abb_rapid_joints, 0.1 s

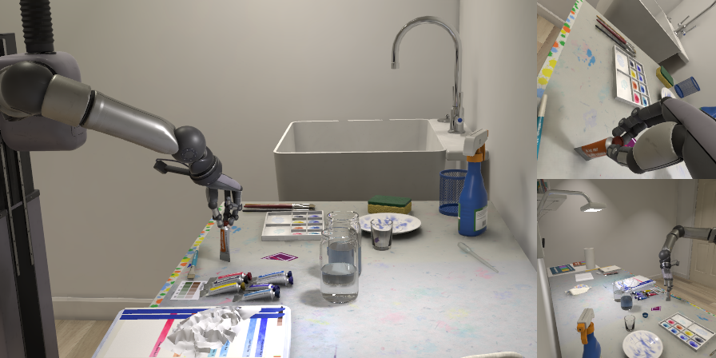R joints 112 63 45 100 124 33 135, 496 -199 847, 0 0 -100, 55 84 0, 9, tips 13 29 104, 20 50 105, 5 51 106, -8 34 51. Torso joints 740. Camera 780 -1536 1265, -14 96 -24, 99 13 -4
MoveAbsJ [112.2,63.1,45.2,99.9,124.2,32.9,135.2], vmax, fine, tool0;
g_MoveTo 8.9;
Set_thumb [13.3,29.2,104.3];
Set_index [20.0,50.1,105.4];
Set_middle [5.4,51.2,105.7];
Set_ring [-8.2,34.4,50.8];
Set_torso [739.6];

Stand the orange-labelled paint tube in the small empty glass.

MoveAbsJ [110.1,63.3,49.3,97.4,127.8,38.4,127.4], vmax, fine, tool0;
g_MoveTo 0.0;
Set_thumb [13.6,34.8,102.6];
Set_index [19.5,47.9,104.7];
Set_middle [5.3,48.4,104.3];
Set_ring [-8.1,34.4,50.6];
